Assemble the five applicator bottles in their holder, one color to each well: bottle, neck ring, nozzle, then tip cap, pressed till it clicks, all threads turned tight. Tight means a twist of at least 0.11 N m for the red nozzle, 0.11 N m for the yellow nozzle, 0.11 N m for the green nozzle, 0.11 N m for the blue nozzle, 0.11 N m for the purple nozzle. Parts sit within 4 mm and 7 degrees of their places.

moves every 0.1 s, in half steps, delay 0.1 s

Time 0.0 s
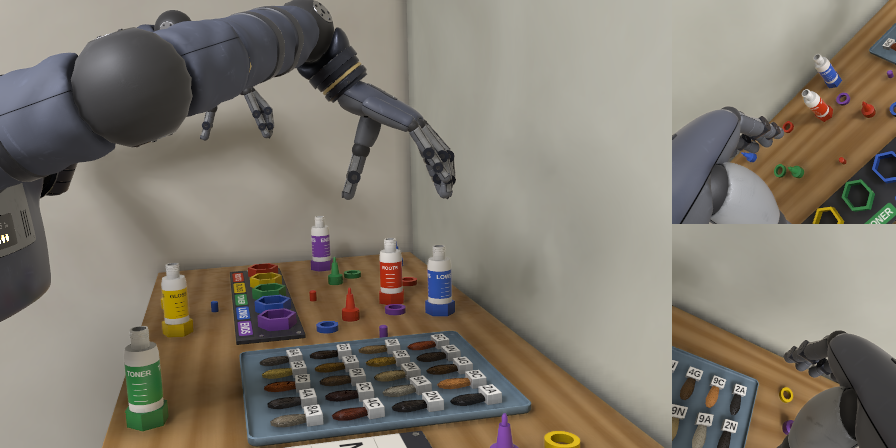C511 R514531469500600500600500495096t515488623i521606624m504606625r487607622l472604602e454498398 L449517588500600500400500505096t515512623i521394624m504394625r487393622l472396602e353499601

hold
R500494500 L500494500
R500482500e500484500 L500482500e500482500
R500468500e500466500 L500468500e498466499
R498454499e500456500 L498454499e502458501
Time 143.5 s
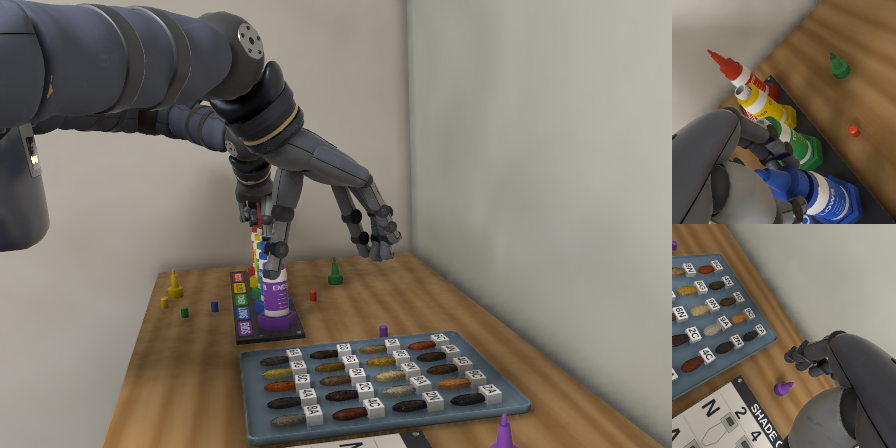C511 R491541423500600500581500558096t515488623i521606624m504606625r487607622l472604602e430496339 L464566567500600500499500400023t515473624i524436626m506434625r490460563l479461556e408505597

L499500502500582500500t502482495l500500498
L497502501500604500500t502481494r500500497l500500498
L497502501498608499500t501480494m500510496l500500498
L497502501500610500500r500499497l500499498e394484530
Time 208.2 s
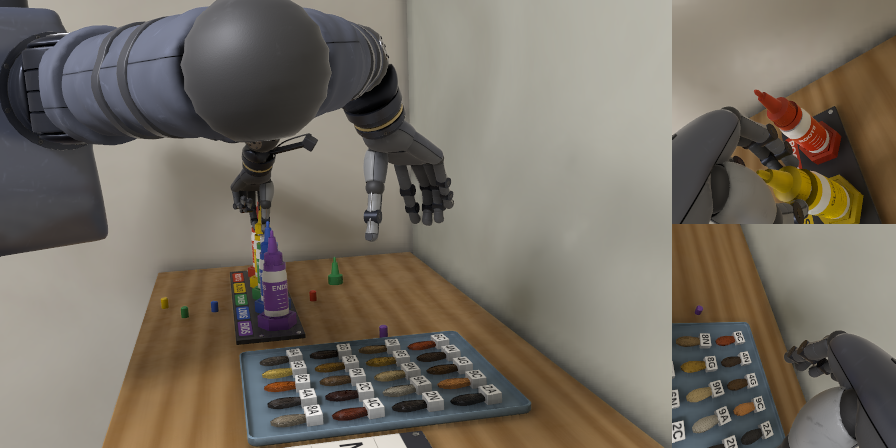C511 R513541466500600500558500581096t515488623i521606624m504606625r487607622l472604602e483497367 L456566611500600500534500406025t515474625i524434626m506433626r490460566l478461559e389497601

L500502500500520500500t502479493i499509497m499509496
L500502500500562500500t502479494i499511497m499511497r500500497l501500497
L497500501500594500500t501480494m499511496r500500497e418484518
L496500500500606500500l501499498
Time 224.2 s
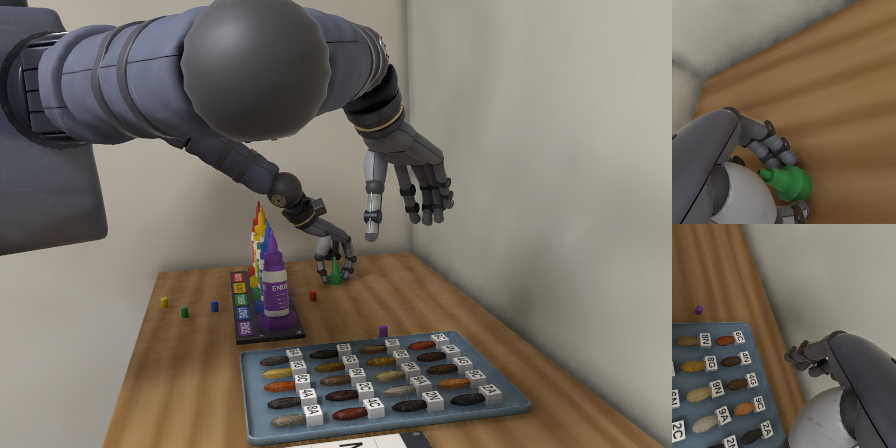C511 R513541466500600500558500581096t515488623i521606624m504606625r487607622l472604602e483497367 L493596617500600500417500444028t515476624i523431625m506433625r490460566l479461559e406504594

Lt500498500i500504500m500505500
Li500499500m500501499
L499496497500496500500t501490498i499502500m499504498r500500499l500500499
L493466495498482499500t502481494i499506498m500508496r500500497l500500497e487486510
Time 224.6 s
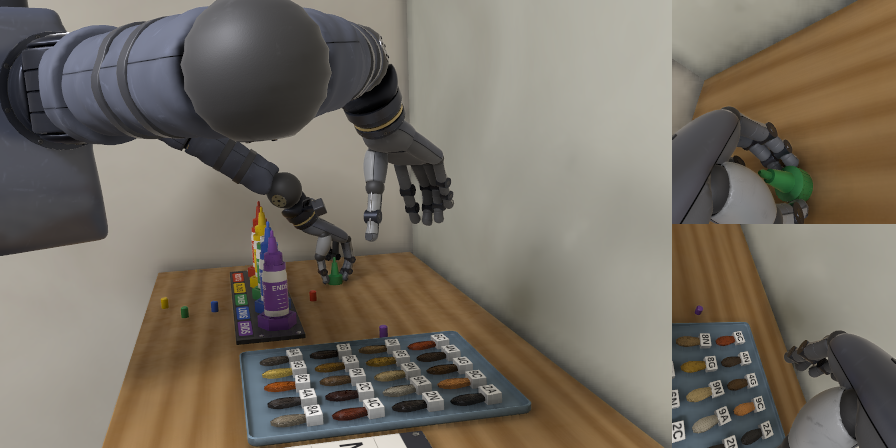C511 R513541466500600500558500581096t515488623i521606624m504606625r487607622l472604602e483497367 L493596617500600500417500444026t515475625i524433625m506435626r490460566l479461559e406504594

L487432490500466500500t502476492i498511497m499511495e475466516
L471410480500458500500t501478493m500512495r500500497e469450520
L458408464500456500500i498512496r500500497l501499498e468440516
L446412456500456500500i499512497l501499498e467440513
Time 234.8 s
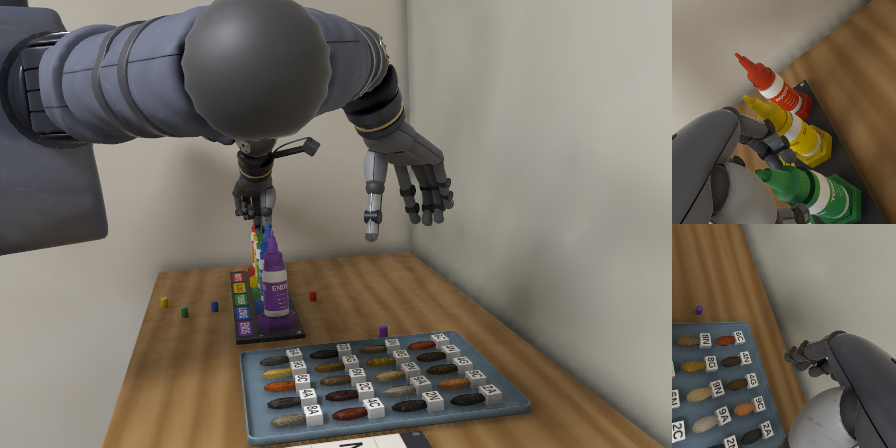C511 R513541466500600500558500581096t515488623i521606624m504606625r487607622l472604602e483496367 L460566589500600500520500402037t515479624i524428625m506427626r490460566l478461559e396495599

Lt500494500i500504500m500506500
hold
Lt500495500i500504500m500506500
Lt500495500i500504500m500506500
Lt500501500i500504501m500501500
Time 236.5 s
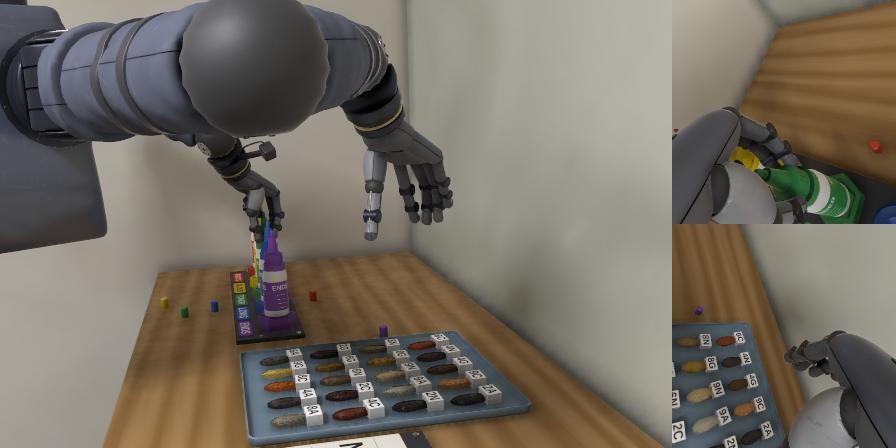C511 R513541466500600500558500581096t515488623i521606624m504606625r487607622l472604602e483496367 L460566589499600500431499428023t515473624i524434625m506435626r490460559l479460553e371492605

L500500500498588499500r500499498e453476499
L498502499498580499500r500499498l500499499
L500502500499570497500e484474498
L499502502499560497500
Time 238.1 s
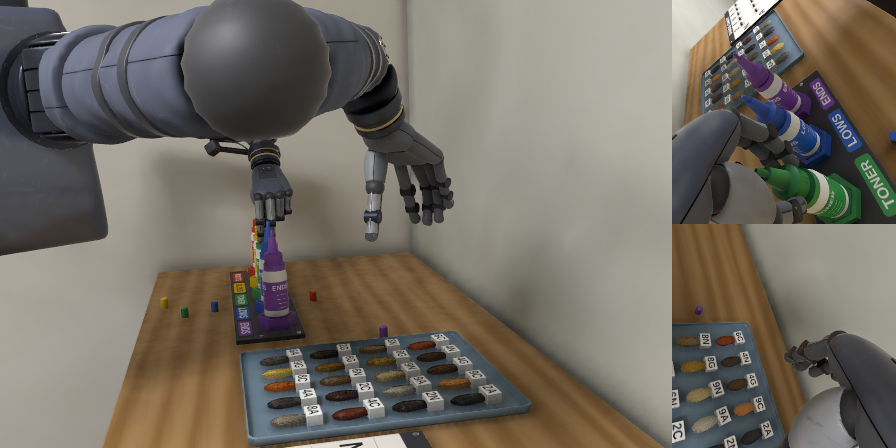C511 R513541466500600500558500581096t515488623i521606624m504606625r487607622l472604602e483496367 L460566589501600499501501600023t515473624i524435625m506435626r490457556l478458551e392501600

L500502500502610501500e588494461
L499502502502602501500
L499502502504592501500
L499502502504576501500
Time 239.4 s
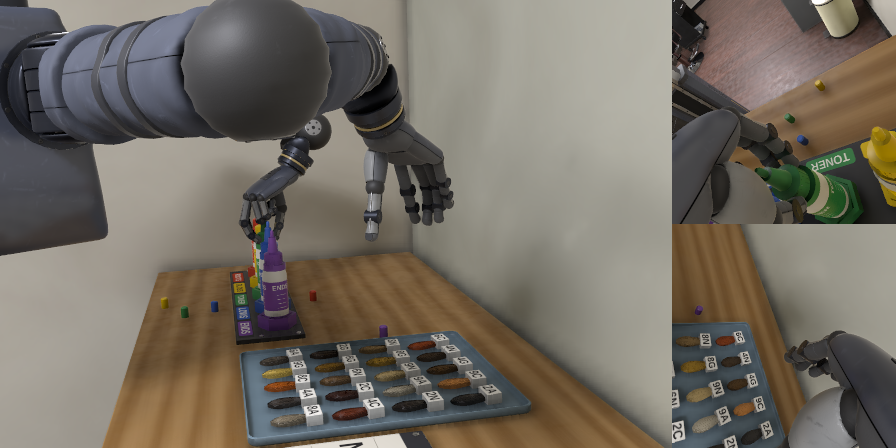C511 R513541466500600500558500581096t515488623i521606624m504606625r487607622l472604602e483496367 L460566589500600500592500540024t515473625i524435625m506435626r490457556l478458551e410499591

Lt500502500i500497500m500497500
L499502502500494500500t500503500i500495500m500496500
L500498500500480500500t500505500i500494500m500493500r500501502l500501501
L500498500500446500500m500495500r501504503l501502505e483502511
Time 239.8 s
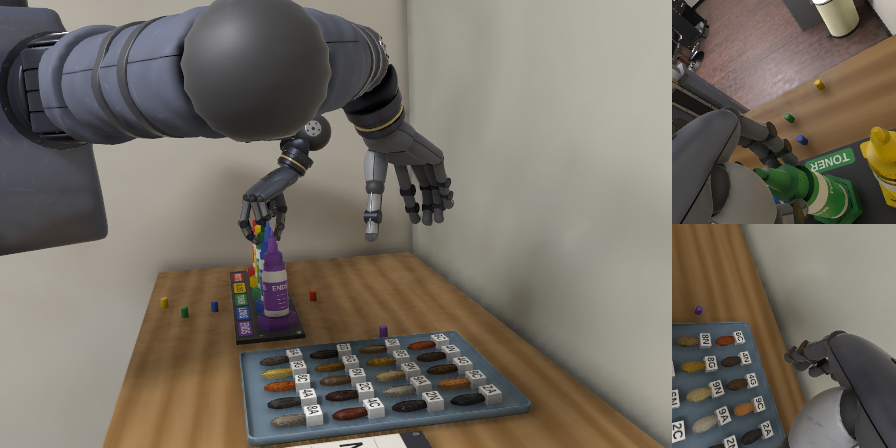C511 R513541466500600500558500581096t515488623i521606624m504606625r487607622l472604602e483497367 L460567589500600500590500543031t515477625i524431625m506431626r490457556l478458551e410499591

L498498499500412500500t500502500r500501505l500501503
L497500501500396500500r500501503l501501505
L497500501500394500500r500499505l501501504e426502536
L500498500500394500500
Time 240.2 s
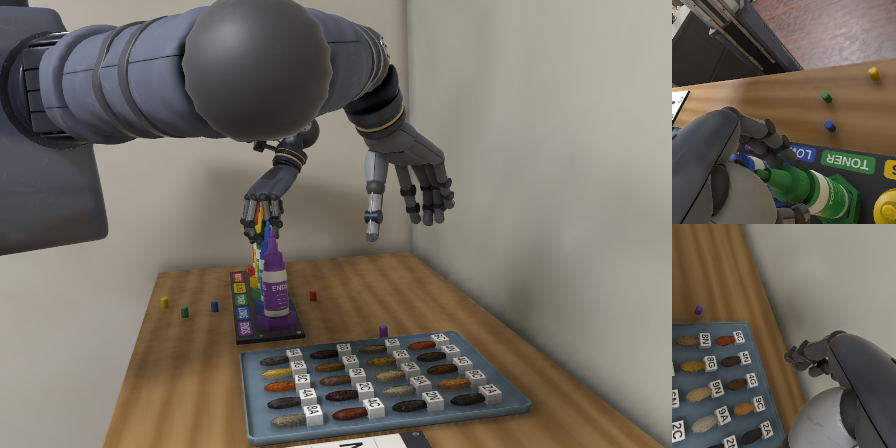C511 R513541466500600500558500581096t515488623i521606624m504606625r487607622l472604602e483496367 L460567589500600500547500588038t515480625i524427625m506427626r490459561l478460556e399501597

L500498500501392498500r500499503l500501502
L500500500501392498500r500500502e398494531
L498498499499394497500l500500501
L498496499499394497500e405480517
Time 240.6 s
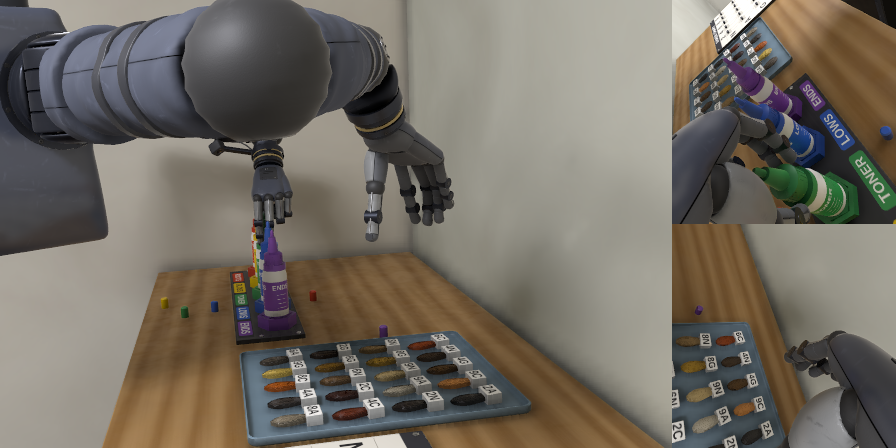C511 R513541466500600500558500581096t515488623i521606624m504606625r487607622l472604602e483497367 L460567589499600501470499595038t515480625i524427625m506427626r490459565l478461559e379499604

L500498500501396498500r500501501
L501498498499410497500e441466503
L501498496499426497500
L501498498500434500500e477454498
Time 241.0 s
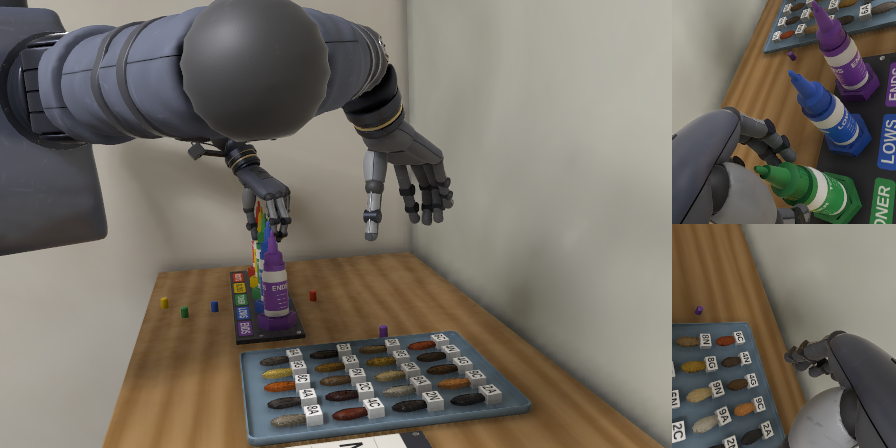C511 R513541466500600500558500581096t515488623i521606624m504606625r487607622l472604602e483497367 L460567589500600500415500552038t515480625i524427625m506427626r490460566l478461559e365493605

L500500500500438500500
L498500499500444500500e493470497
L499500497500446500500
L501500498500446500500
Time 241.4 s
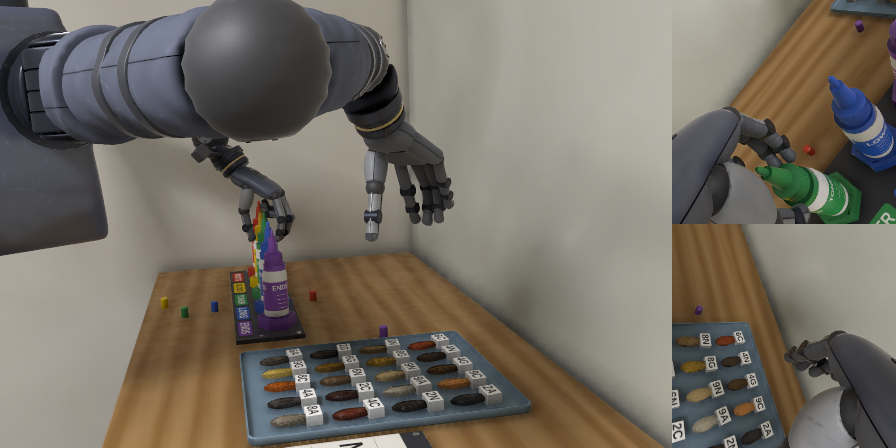C511 R513541466500600500558500581096t515488623i521606624m504606625r487607622l472604602e483497367 L460567589499600500401499511038t515480625i524427625m506427626r490460566l478461559e364486604

L500500500500440500500
L500500500500432500500
L501498503501426498500
L504498501501414498500
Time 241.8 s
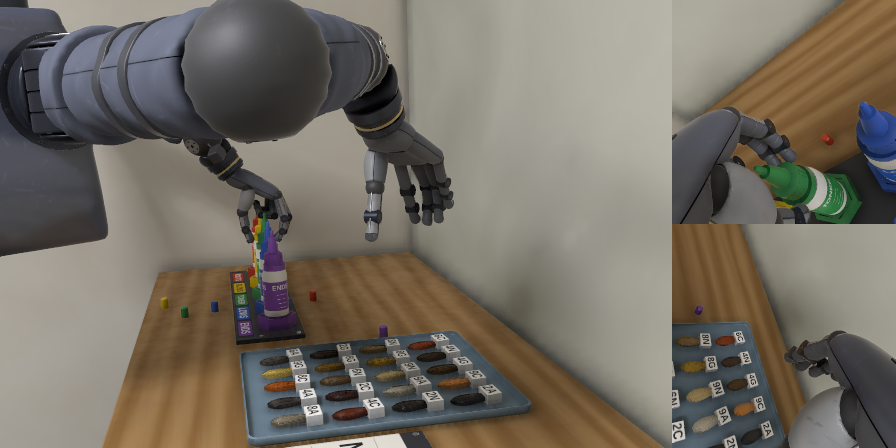C511 R513541466500600500558500581096t515488623i521606624m504606625r487607622l472604602e483497367 L460566589500600500406499466038t515480625i524427625m506427626r490460566l478461559e366489605

L502500501500400500500e575512495
L503500499500394500500
L503500499502394501500e599508483
L500500500501402503500
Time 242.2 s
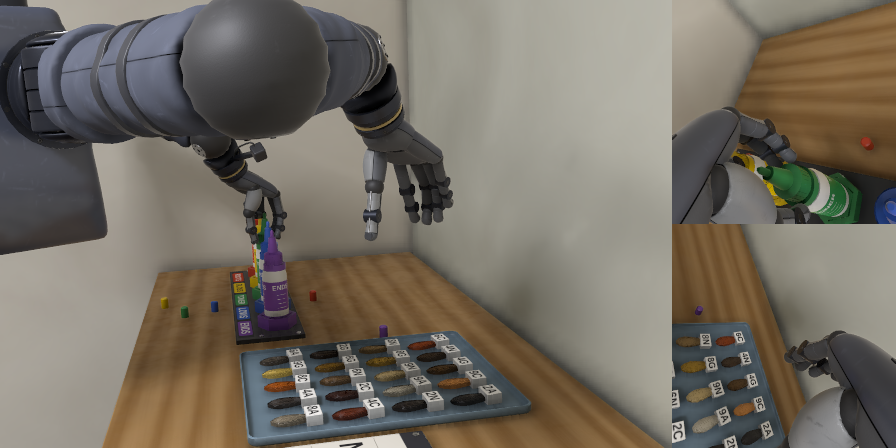C511 R513541466500600500558500581096t515488623i521606624m504606625r487607622l472604602e483497367 L460566589501600500453500412038t515480625i524427625m506427626r490460566l478461559e383491603

L500498500499412502500
L500500500499430502500e556510483
L498502499499448502500
L498500499500468500500
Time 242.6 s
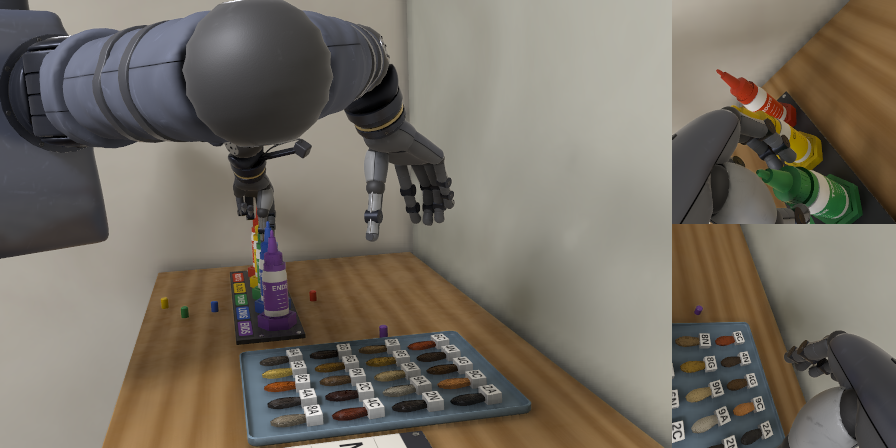C511 R513541466500600500558500581096t515488623i521606624m504606625r487607622l472604602e483497367 L460566589500600500510500401038t515480625i524427625m506427626r490460566l478461559e395494599

hold
hold
hold
Lt500494500i499505500m500506500
hold
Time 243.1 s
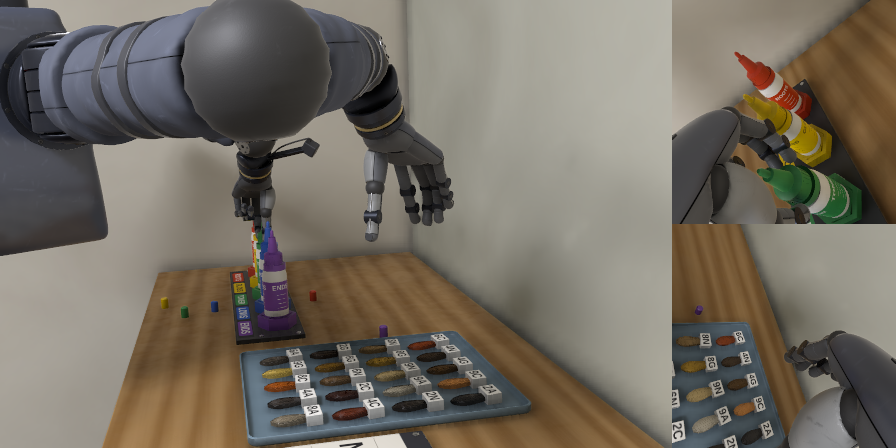C511 R513541466500600500558500581096t515488623i521606624m504606625r487607622l472604602e483497367 L460566589500600500520500402037t515480625i524427625m506427626r490460566l478461559e396494599

Lt500494500i500505500m500506500
Lt500495500i500505500m500506500
Lt500499500i500505500m500506500
Lt500497499i500501500m500502499
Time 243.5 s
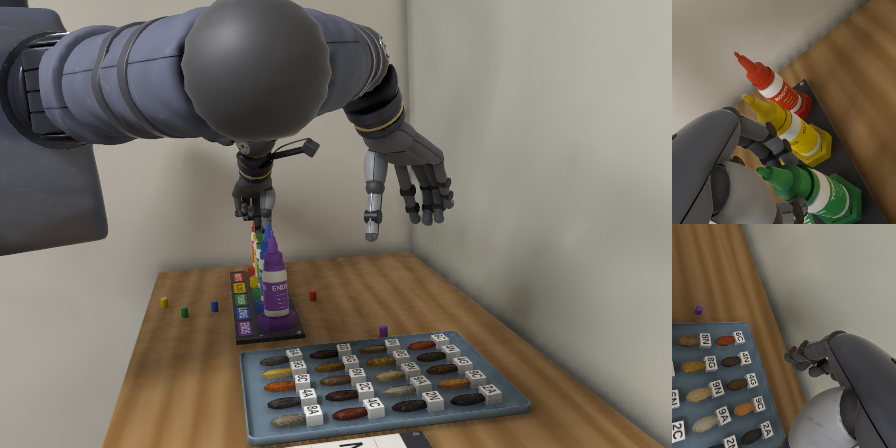C511 R513541466500600500558500581096t515488623i521606624m504606625r487607622l472604602e483497367 L460566589500600500519500402026t515474625i524433626m506434626r490460566l478461559e396494599

Lt501488497i499503499m500504498r500500499l501500499
Lt502480495i499506498m500506497r500500497l501500497
L500500500500516500500t502479494i499509497m500509496
L500500500500556500500i499510497r500500497l501500497e460484515
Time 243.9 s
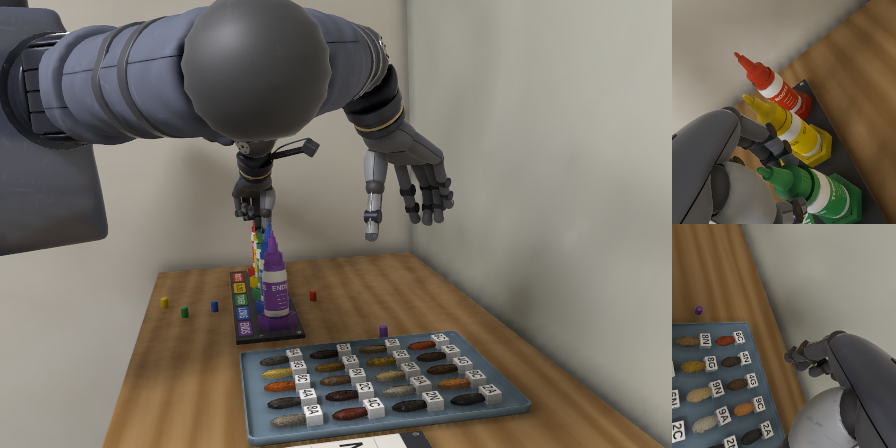C511 R513541466500600500558500581096t515488623i521606624m504606625r487607622l472604602e483497367 L460566589500600500518500402023t515472625i524433626m506435626r490460564l479461558e395494599

L500500500500590500500t501480494i499511497m499510496r500500497l501500498
L497500501500604500500l500500498e414482522
L497500501500606500500r500500497l500500498
L498500499500606500500e406490515
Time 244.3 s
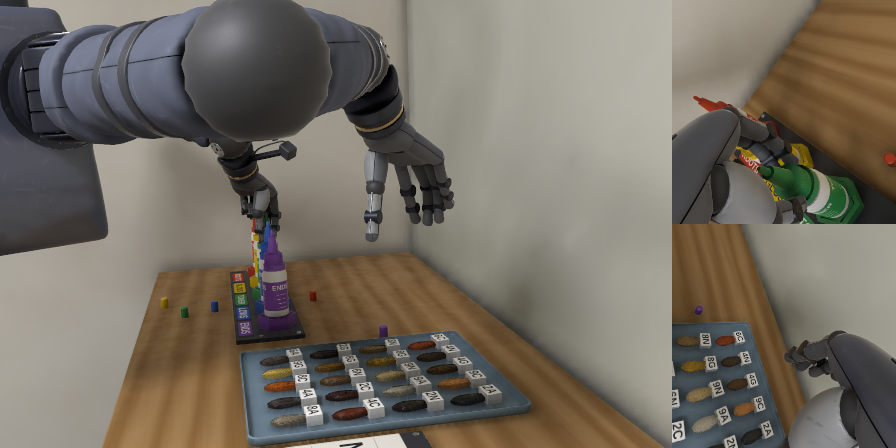C511 R513541466500600500558500581096t515488623i521606624m504606625r487607622l472604602e483497367 L460566589500600500455500411023t516472625i524433625m506435625r490460561l479461555e379491603

L501500498500604500500r500499497l500499498
L500500500498594499500e439486502
L498502499498584499500e462476498
L500500500498572499500r499499498l500499499
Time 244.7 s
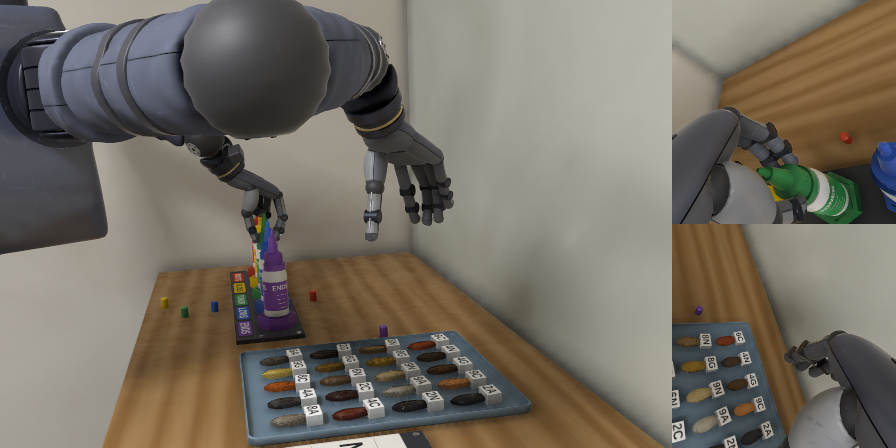C511 R513541466500600500558500581096t515488623i521606624m504606625r487607622l472604602e483496367 L460566589499600500407499463023t515472625i524433625m506436625r490459558l479460553e366487604

L500500500498560499500
L499502502500552500500
L499502502501550498500r500498499l500499499e496504500
L499500502500552500500
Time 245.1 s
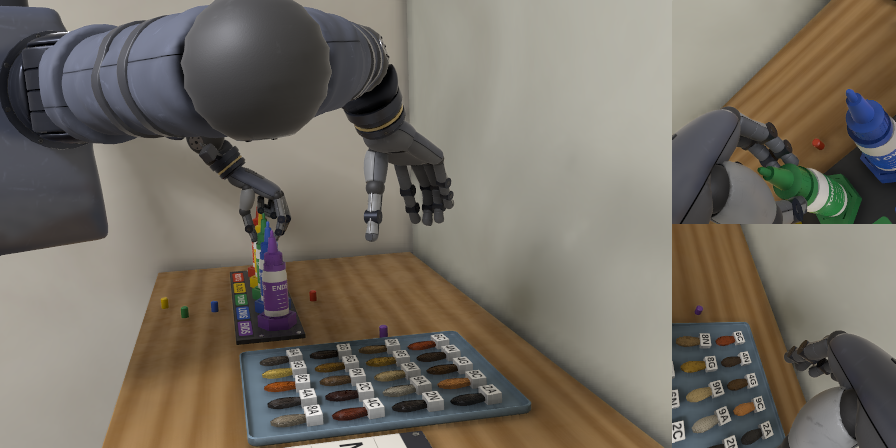C511 R513541466500600500558500581096t515488623i521606624m504606625r487607622l472604602e483497367 L460566589499600500400499507023t515472625i524433625m506436625r490459556l478459552e365485604

L499500502500556500500
L500500500500558500500
L501500498500560500500
L501500498500572500500
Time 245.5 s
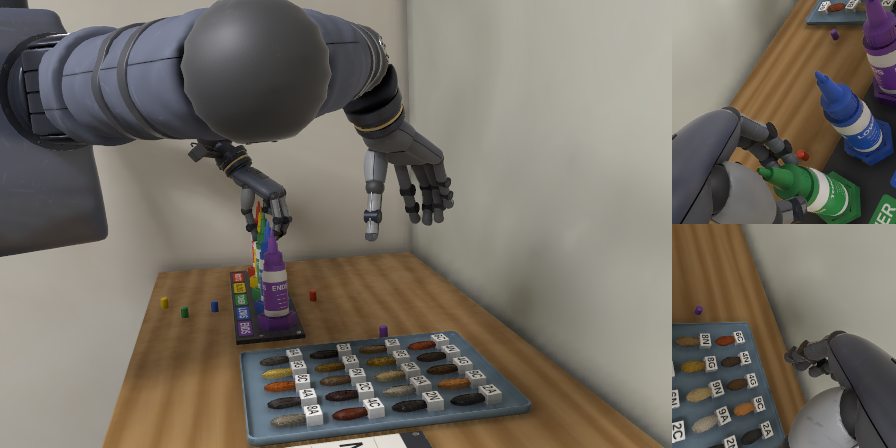C511 R513541466500600500558500581096t515488623i521606624m504606625r487607622l472604602e483497367 L460567589500600500411499546023t516472625i524433625m506436625r490457556l478458551e366492605

L500502500500590500500
L500502500500602500500e574526492
L501502498500606500500
L501502498500606500500e600510479
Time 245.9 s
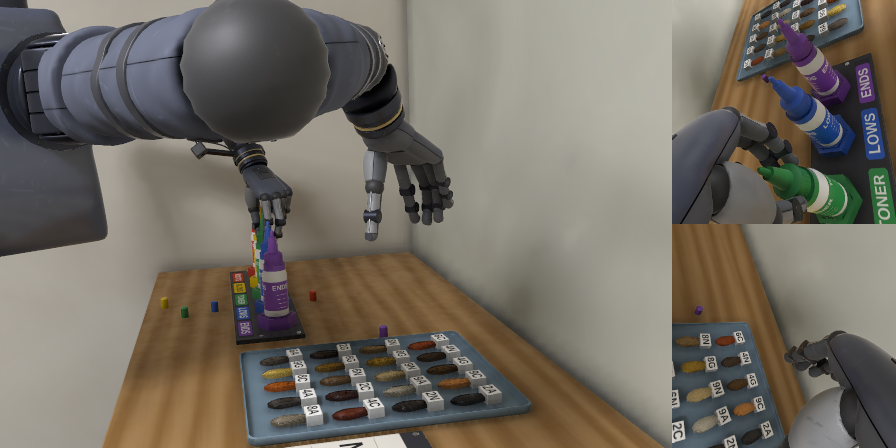C511 R513541466500600500558500581096t515488623i521606624m504606625r487607622l472604602e483496367 L460567589500600500459500591023t516472625i524433625m506436625r490457556l478458551e381499603

L500502500500606500500
L497502501502606501500
L498502499502606501500e589500464
L497502501502598501500
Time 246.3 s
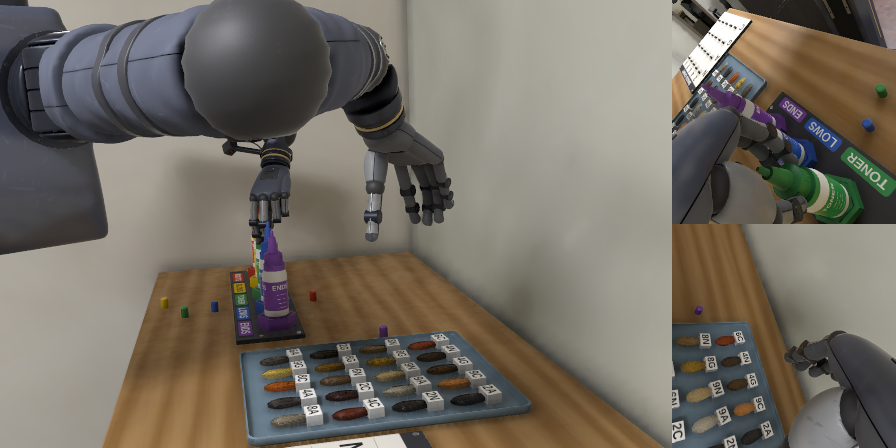C511 R513541466500600500558500581096t515488623i521606624m504606625r487607622l472604602e483497367 L460567589501600499535500594023t515472625i524434625m506436625r490457556l478458551e400500597

L499500502504586501500
L499500502502570501500t500480494i498511497e538492478
L499500502502556501500
L497500501502544501500t496480493m501507497
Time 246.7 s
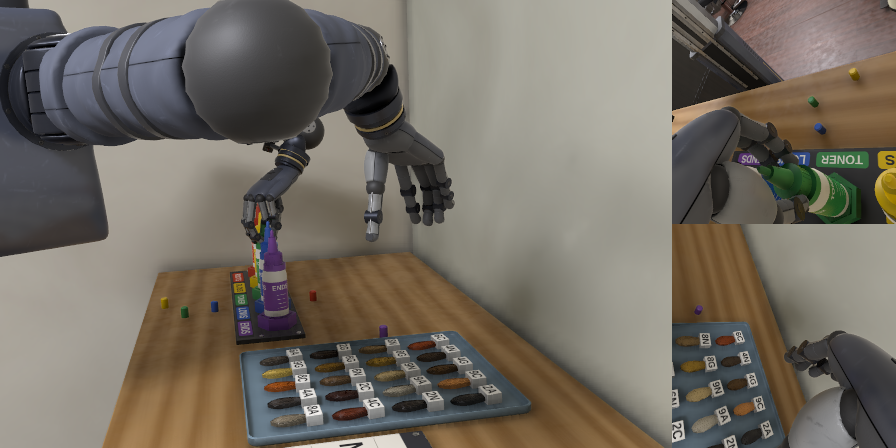C511 R513541466500600500558500581096t515488623i521606624m504606625r487607622l472604602e483497367 L460567589501600499581500558022t518472625i524433625m505437625r490457556l478458551e409499592

L497502501502534501500
L499502502500522500500
Lt492480494m501506498
hold
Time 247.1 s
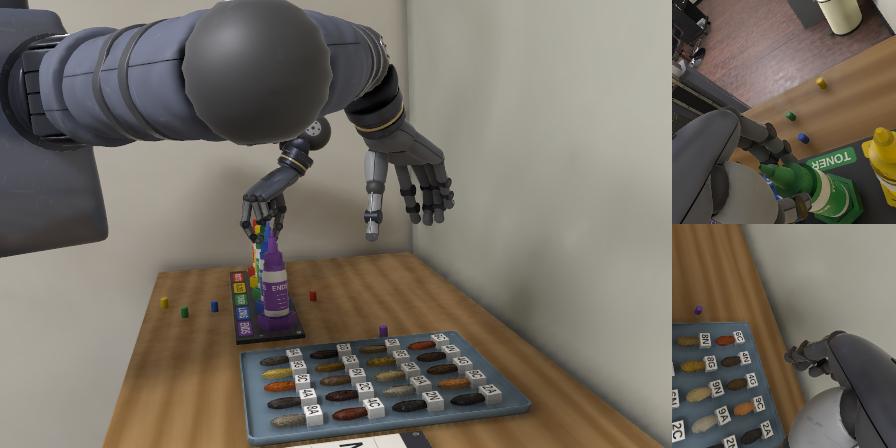C511 R513541466500600500558500581096t515488623i521606624m504606625r487607622l472604602e483497367 L460567589500600500592500540022t521472624i523433625m506437625r490457556l478458551e410499591

Lt490480494
Lt495483495i499511497
Lt495492498i500505499m500503499
Lt500501500i500499500m500499500
L497504503t500502500i500498500m500498500
Lt499503500i500497500m500496500
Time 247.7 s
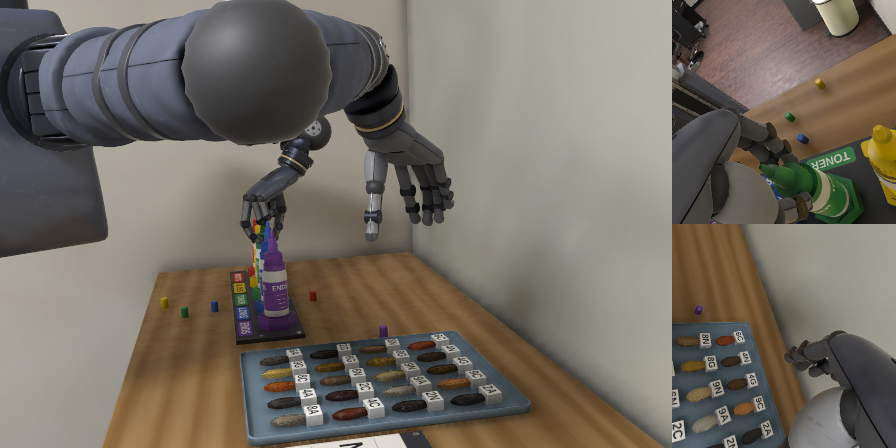C511 R513541466500600500558500581096t515488623i521606624m504606625r487607622l472604602e483497367 L460567589500600500592500540024t522473625i524432626m506437625r490457556l478458551e410499591

L499498502t499503500i500496500m500496500
L500492500t497509500i500491500m500487501r500501502l500501501
L503474499500478500500t496508500i500494500m501486501r500502506l501502505e496486505
L505458498500448500500t496506500m501491500r500501504l500501503e484482509
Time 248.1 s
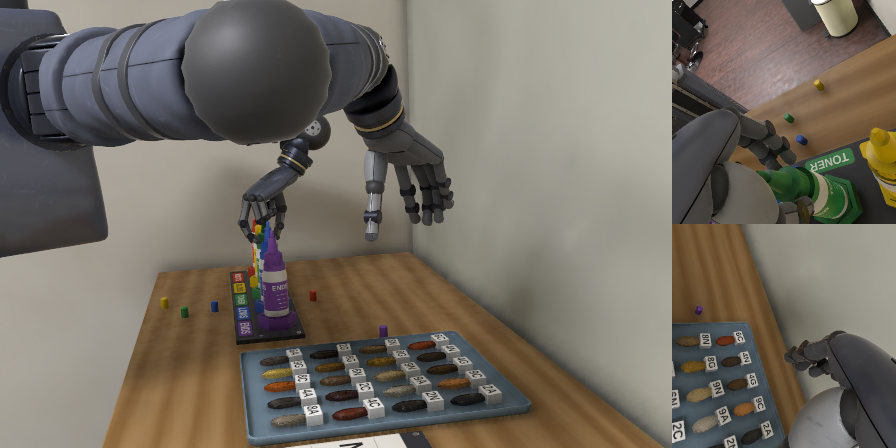C511 R513541466500600500558500581096t515488623i521606624m504606625r487607622l472604602e483497367 L460566589500600500591500541038t520480625i524425626m506428625r490458557l478459552e410497592

L518460492500430500500t497502500m500498500r500503504l501501506e489488506
L536474480500424500500t498501500m500501500r500502504e497496501
L561492466500424500500l501501504
L583506453500426500500
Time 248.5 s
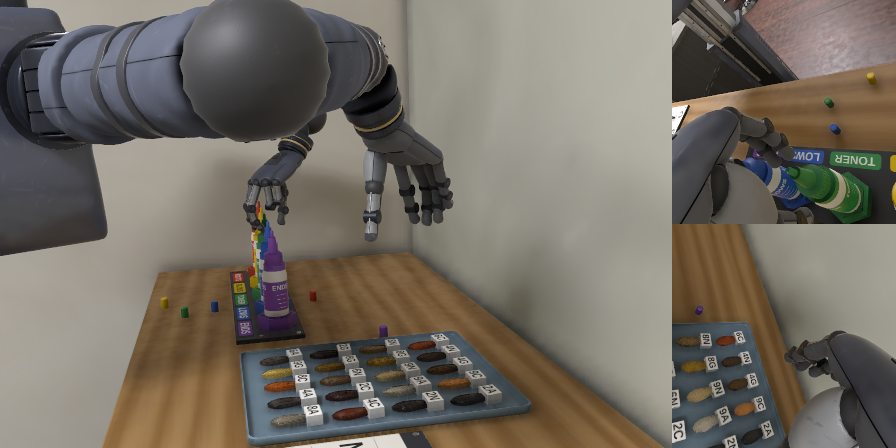C511 R513541466500600500558500581096t515488623i521606624m504606625r487607622l472604602e483497367 L466559586500600500559500581045t516484625i524423626m506423625r490461563l479460558e410496592

L591518443500426500500r500499502
L590526439500426500500e522518481
L583532436501426498500e511512489
L576536431501424498500e503514497
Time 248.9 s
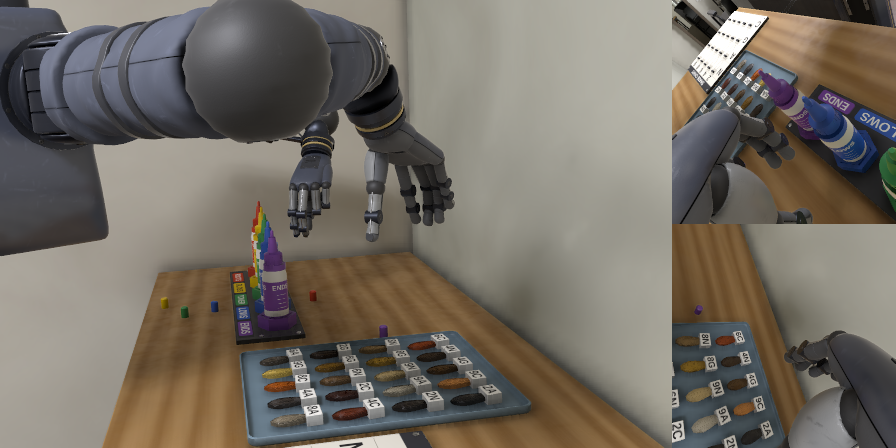C511 R513541466500600500558500581096t515488623i521606624m504606625r487607622l472604602e483497367 L485563574499600500507500600045t516484625i524423626m506423626r490460565l479461559e415500588

L568538424499424497500e495512502
L564538418501426498500e498504499
L558538411501426498500e504490495
L551542406501426498500e521478485
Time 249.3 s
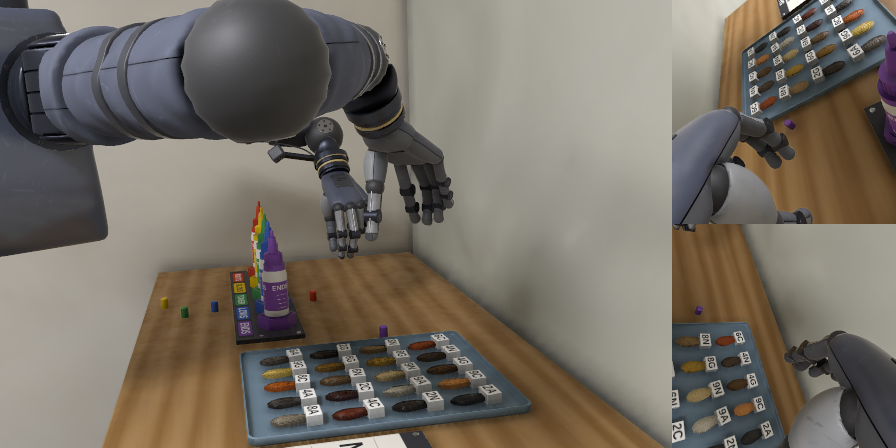C511 R513541466500600500558500581096t515488623i521606624m504606625r487607622l472604602e483497367 L499571558499600500453499588045t516484625i524423626m506423626r490460566l479461559e417501587

L543542405501446496500e535480471
L538540403501474496500e547496456
L532538412e549510450
L525536424e542512452
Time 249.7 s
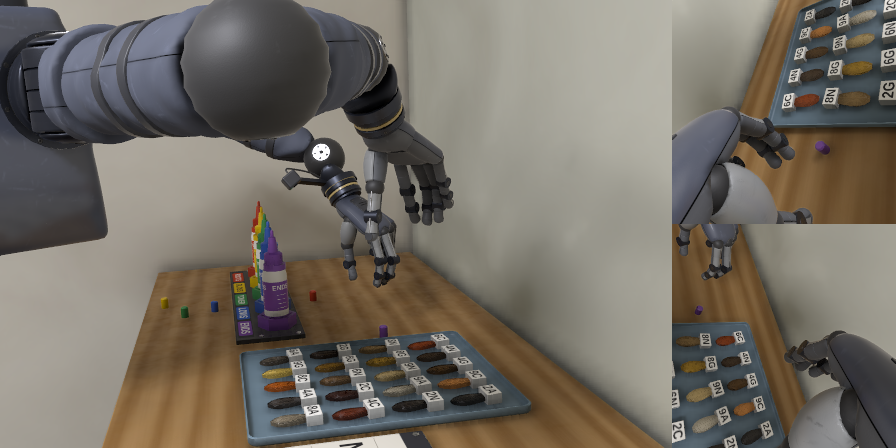C511 R513541466500600500558500581096t515488623i521606624m504606625r487607622l472604602e483497367 L509579537499600500427500568045t516484625i524423626m506423626r490460566l479461559e426500578

L517522451
L506508479
hold
L497500501498500499500
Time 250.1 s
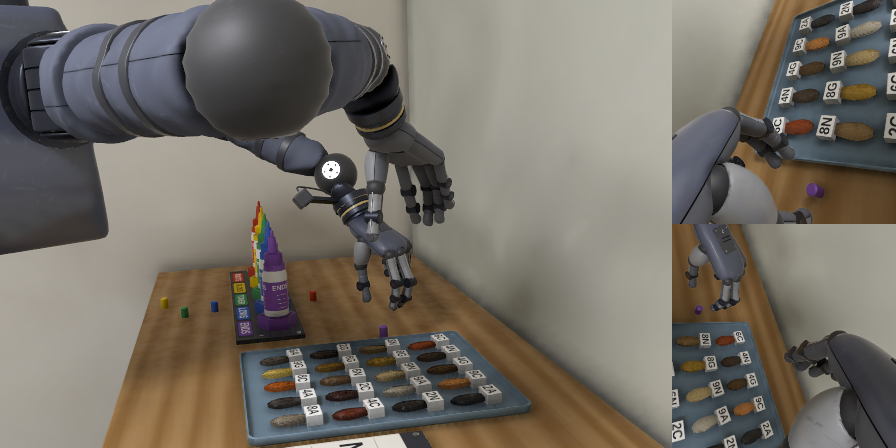C511 R513541466500600500558500581096t515488623i521606624m504606625r487607622l472604602e483496367 L512583529500600501427499568045t516484625i524423626m506423626r490460566l479461559e430501573

hold
Lt499498500i500502500m500502500
L500518500t499494500i500506500m500505500
L502544501m500505500
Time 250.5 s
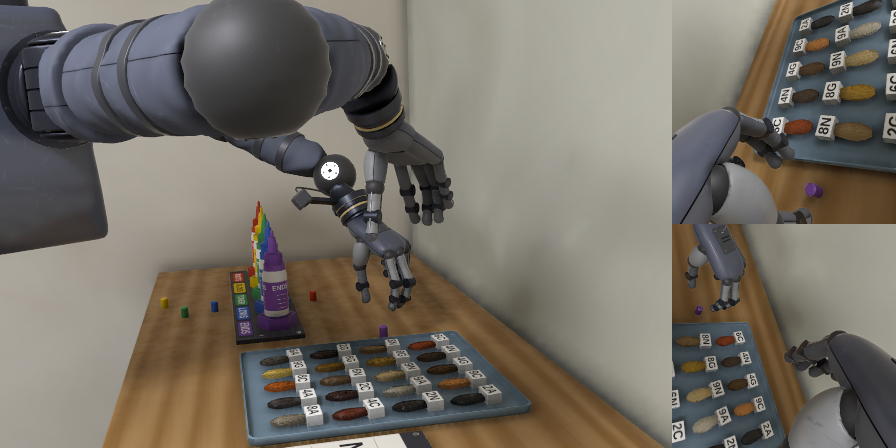C511 R513541466500600500558500581096t515488623i521606624m504606625r487607622l472604602e483496367 L512584529500600500427500568043t515483625i524424626m506424626r490460566l479461559e429503574

L502554501t500495500i500506500m500505500
L500546500t500495500i500506500m500505500
L500530500t500495500i500506500m500505500
L500518500t500495500i500506500m500506500
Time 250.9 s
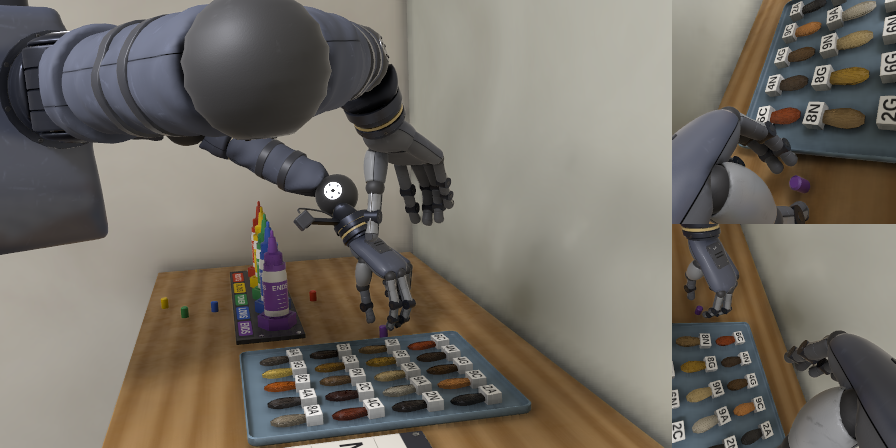C511 R513541466500600500558500581096t515488623i521606624m504606625r487607622l472604602e483496367 L512594529500600500427500568029t515476625i524433626m506431626r490460566l479461559e430511571

L500510500t500494500i500506500m500506500
Lt500494500i500506500m500506500
Lt500494500i500506500m500506500
Lt500494500i500506500m500506500
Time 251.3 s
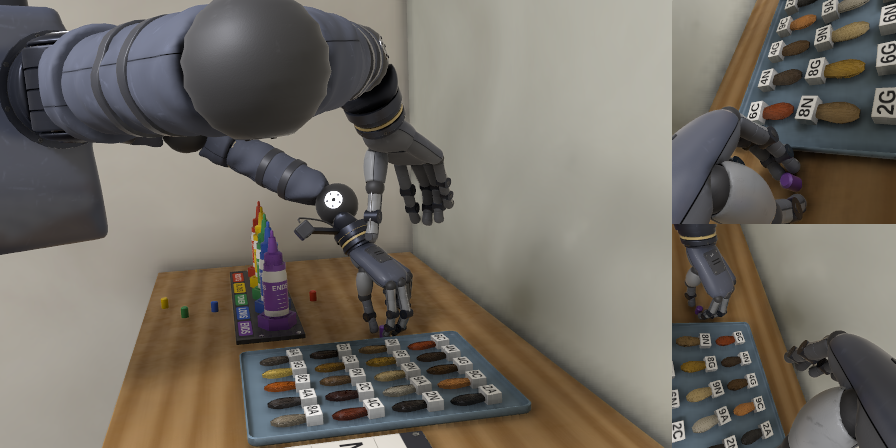C511 R513541466500600500558500581096t515488623i521606624m504606625r487607622l472604602e483496367 L512596529500600500427500568015t515469625i524440626m506438626r490460566l479461559e430512571

Lt500494500i500507500m500506500
Lm500506500
Lt500497499i500503499m500501499
L495476502t501492497i499504498m500502498e502468507
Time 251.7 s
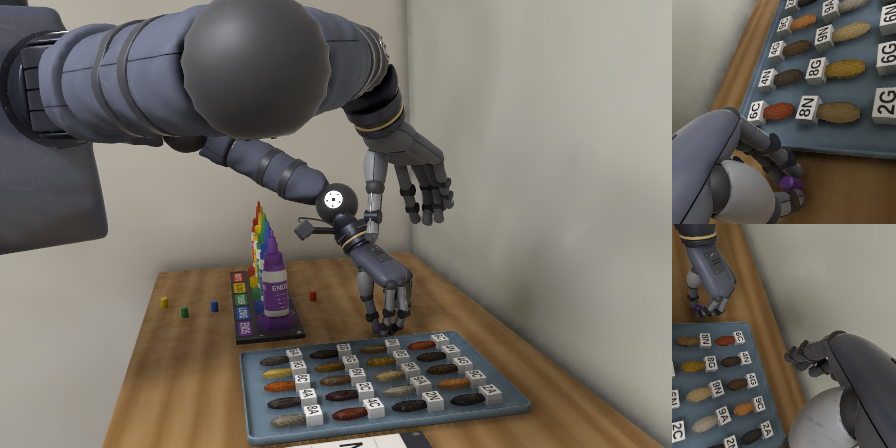C511 R513541466500600500558500581096t515488623i521606624m504606625r487607622l472604602e483496367 L512596529500600500427500568007t515467626i524445627m506444626r490460566l479461559e430512571

L488444504t502487495i498505497m500504497r500500497l500500498e494444521
L475418510t502485495i498507497m500506497e482428536
L461408513t502487496r500500497l501500497e469418542
L447408520500502500500r500500497e459416544
